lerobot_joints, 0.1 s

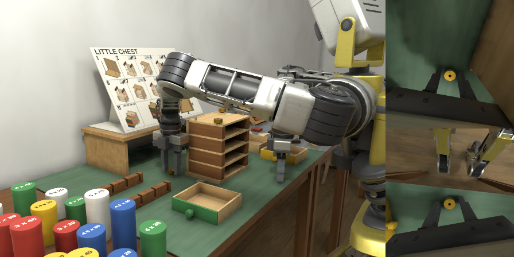R joints 95 25 -104 138 -97 79 -87, 233 -66 18, 0 0 -100, -34 94 0, 44. L joints 105 16 -124 73 114 -67 138, 529 102 18, 0 0 -100, -100 -2 0, 39. Torso joints 335. Base. Camera -110 825 383, 59 -77 -23, -79 -61 0
{"right_j1.pos": 94.5, "right_j2.pos": 25.3, "right_j3.pos": -104.5, "right_j4.pos": 138.4, "right_j5.pos": -96.6, "right_j6.pos": 78.7, "right_j7.pos": -86.9, "right_grip.pos": 40, "left_j1.pos": 104.9, "left_j2.pos": 15.8, "left_j3.pos": -124.5, "left_j4.pos": 72.8, "left_j5.pos": 114.4, "left_j6.pos": -66.6, "left_j7.pos": 138.4, "left_grip.pos": 35, "t1.pos": 334.8, "forward.pos": 0.0, "left.pos": 0.0, "turn_left.pos": 0.0}

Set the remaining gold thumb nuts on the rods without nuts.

{"right_j1.pos": 94.5, "right_j2.pos": 25.3, "right_j3.pos": -104.5, "right_j4.pos": 138.4, "right_j5.pos": -96.6, "right_j6.pos": 78.7, "right_j7.pos": -86.9, "right_grip.pos": 3, "left_j1.pos": 104.9, "left_j2.pos": 15.8, "left_j3.pos": -124.5, "left_j4.pos": 72.8, "left_j5.pos": 114.4, "left_j6.pos": -66.6, "left_j7.pos": 138.4, "left_grip.pos": 0, "t1.pos": 334.8, "forward.pos": -0.1, "left.pos": 0.0, "turn_left.pos": 0.0}
